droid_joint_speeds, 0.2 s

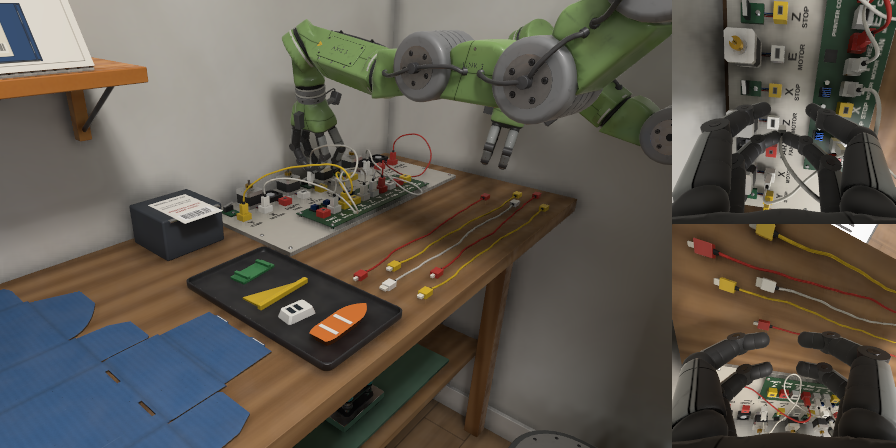R joints 3 -43 77 86 71 -151 -47, 403 -185 88, 12 12 -99, -34 94 8, 27, tips 19 -21 131, 18 22 130, -18 21 131, -18 -21 131. L joints -8 42 35 20 47 -110 47, 691 62 85, 9 -21 -97, -100 -6 -8, 38, tips 18 31 147, 18 -23 147, -18 -11 144, -18 6 143. Torso joints 648. Base. Camera -28 831 416, 60 -69 -41, -75 -66 1

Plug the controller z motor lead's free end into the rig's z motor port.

[0.00, 0.00, 0.00, 0.00, 0.00, 0.00, 0.00, 0.78, 0.000, 0.000, 0.000, 0.000, 0.000, 0.000, 0.000, 0.000, 0.000, 0.000, 0.000, 0.000, 0.00, 0.00, 0.00, 0.00, 0.00, 0.00, 0.00, 0.70, 0.000, 0.000, 0.000, 0.000, 0.000, 0.000, 0.000, 0.000, 0.000, 0.000, 0.000, 0.000, 0.000, 0.000, 0.000, 0.00]
